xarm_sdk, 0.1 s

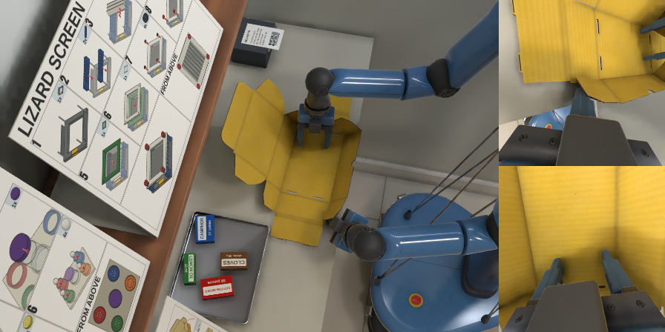R 512 -42 897, -2 23 -97, 100 10 0, 64. L 409 188 907, 37 -52 -77, -28 -85 44, 0. Base. Camera 428 880 2506, 13 -44 -89, -97 -23 -3
right.set_servo_cartesian([512.2, -41.8, 897.5, 179.9, -13.5, 95.5])
right.set_gripper_position(578)
left.set_servo_cartesian([409.2, 188.5, 907.4, 150.2, -27.2, -3.4])
left.set_gripper_position(0)
base.move(0.0, 0.0, 0.0)

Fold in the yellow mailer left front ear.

right.set_servo_cartesian([510.5, -41.0, 883.7, 180.1, -14.0, 95.8])
right.set_gripper_position(583)
left.set_servo_cartesian([429.1, 181.7, 921.1, 150.5, -24.8, -4.6])
base.move(0.1, -0.1, 0.0)
